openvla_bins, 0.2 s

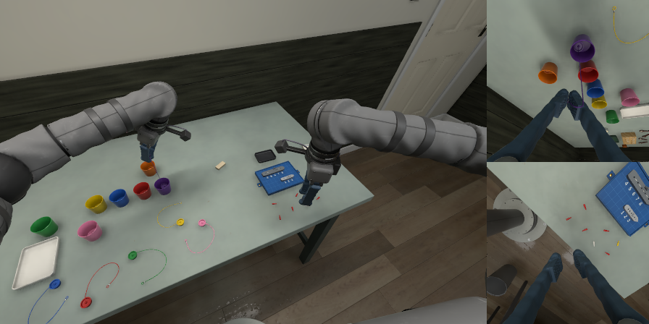R 176 95 581, 0 69 72, 20 -71 68, 20. L -323 -18 697, -44 56 70, -16 71 -68, 0. Camera 648, 0 -69 -72

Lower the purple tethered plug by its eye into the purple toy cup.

128 128 128 128 128 128 41 126 126 127 132 112 144 0
